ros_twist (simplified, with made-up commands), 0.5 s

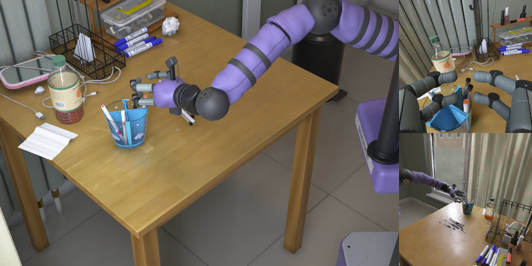R 51 764 163, 66 70 -26, 69 -71 -16, 20, tips 18 -18 130, 18 18 130, -18 19 131, -18 -19 131. Camera -1167 592 1049, 76 2 -65, 1 -100 -2

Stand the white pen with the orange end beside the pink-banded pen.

twist: {linear: {x: 0.001, y: 0.009, z: -0.037}, angular: {x: 0.00, y: 0.00, z: 0.00}}
gripper: {position: 0.020}
thumb: {thumb_x: 0.000, thumb_y: 0.000, thumb_z: 0.000}
index: {index_x: 0.000, index_y: 0.000, index_z: 0.000}
middle: {middle_x: 0.000, middle_y: 0.000, middle_z: 0.000}
ring: {ring_x: 0.000, ring_y: 0.000, ring_z: 0.000}
